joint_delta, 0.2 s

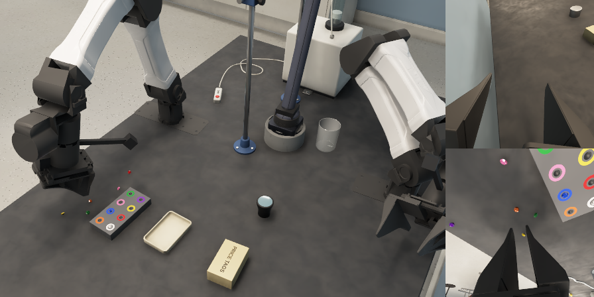R joints 3 17 101 52 98 28, 405 -288 49, 18 -13 -97, 45 89 -4, 18. L joints -52 -59 173 23 34 118, 282 318 111, 89 -21 -41, -36 -87 -33, 75. Camera 846 270 732, -67 -35 -66, -47 88 1

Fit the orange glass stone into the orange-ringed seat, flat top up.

R500495509498519579500
